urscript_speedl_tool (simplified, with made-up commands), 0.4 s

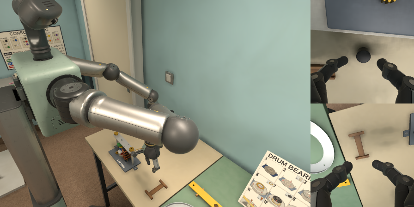R -17 750 638, -1 100 0, -50 0 86, 34, tips 0 -27 145, 23 102 129, 0 25 147, -23 102 129. L -11 896 1041, 0 100 0, 64 0 -77, 51, tips 0 36 145, 23 -103 129, 0 -33 146, -23 -100 131. Base. Camera 939, 0 53 85, 100 0 0

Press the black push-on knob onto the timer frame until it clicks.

right: speedl(in_tool([0.000, 0.000, 0.000, 0.00, 0.00, 0.00]), a=5)
right: rq_move(185)
right: set_thumb([0.000, 0.000, 0.000])
right: set_index([0.000, 0.000, 0.000])
right: set_middle([0.000, 0.000, 0.000])
right: set_ring([0.000, 0.000, 0.000])
left: speedl(in_tool([-0.001, 0.000, 0.047, 0.00, 0.00, 0.00]), a=5)
left: rq_move(216)
left: set_thumb([0.000, -0.031, 0.000])
left: set_index([0.000, 0.000, 0.000])
left: set_middle([0.000, 0.029, 0.000])
left: set_ring([0.000, 0.000, 0.000])
set_base([0.000, 0.000, 0.000])
